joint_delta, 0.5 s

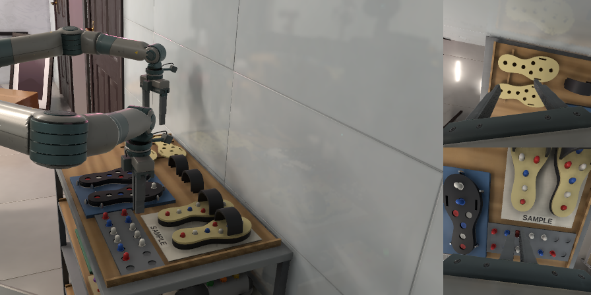R joints 102 65 -110 118 -90 80 -127, 509 -378 77, 0 0 -100, -1 -100 0, 12. L joints 97 24 -98 68 -82 87 -118, 746 179 135, 0 0 -100, 32 -95 0, 90. Torso joints 653. Base. Camera 173 -1457 726, 44 81 -38, 89 -45 7

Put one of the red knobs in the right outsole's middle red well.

R479334520504508476667488 L500500500501500500501500 B500500500
